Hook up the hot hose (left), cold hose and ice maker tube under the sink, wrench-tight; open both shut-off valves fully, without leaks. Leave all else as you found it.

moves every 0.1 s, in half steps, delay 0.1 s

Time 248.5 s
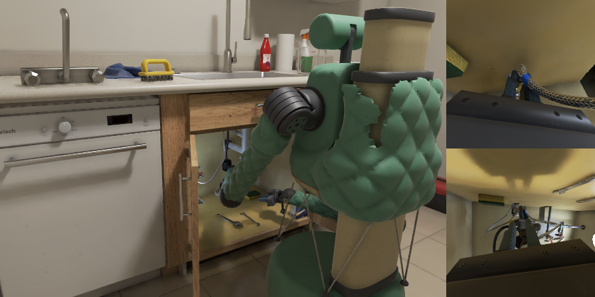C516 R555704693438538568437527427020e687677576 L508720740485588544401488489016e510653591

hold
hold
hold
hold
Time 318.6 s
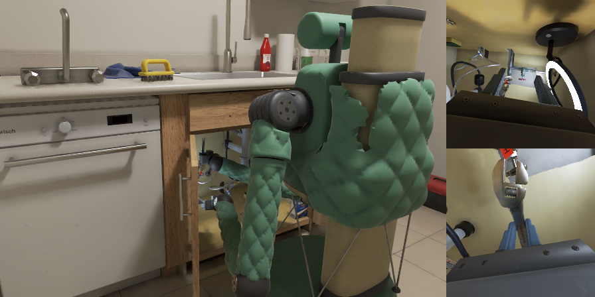C516 R468643719455504589411491456021e608665627 L482687632466545582406491466060e523670464

R527452428474498489500e506510483
R538484411467498485500e510518464
R548518405463500484500e517524449
R553540413464500486500
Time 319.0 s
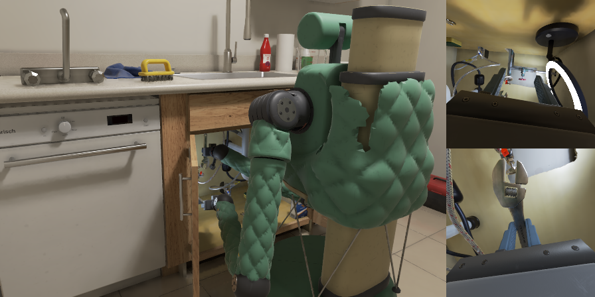C516 R474636703456526586410491456021e610667623 L482687632466545582406491466060e523670464

R557560425470500489500
R558572430472500488500
R557578441476502490500e544524450
R554584446476502493500e548520452
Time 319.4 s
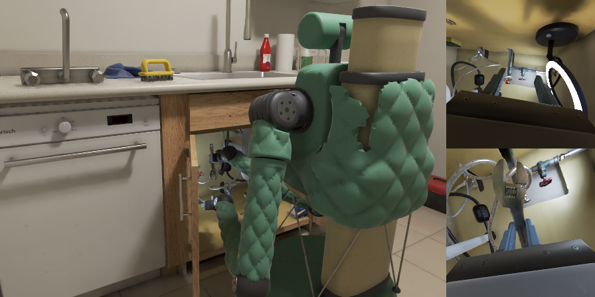C516 R486649688459548578410490458021e616673611 L482687632466545582406491466060e523670464

R549590457481502496500e547518453
R543598468485504498500e547516453
R537604481488504500500e543514460
R531600488490504501500e538510467
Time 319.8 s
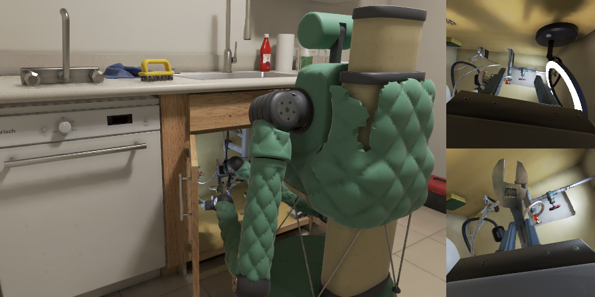C516 R495668680462558572409487462021e626677601 L482687632466545582406491466060e523670464

R523580493492504502500e529508475
R518558494
R511530497
R505510499
